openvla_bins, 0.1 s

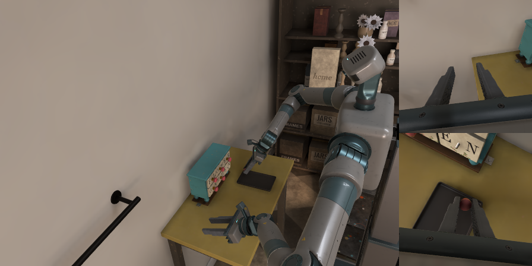R 274 216 1764, -39 72 58, 16 -56 81, 25. L 40 376 1216, -73 20 65, 48 -51 71, 48. Base. Camera 1199, -11 -84 -53

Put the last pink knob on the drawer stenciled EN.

124 128 125 146 104 127 33 128 128 128 128 128 128 96 128 128 128
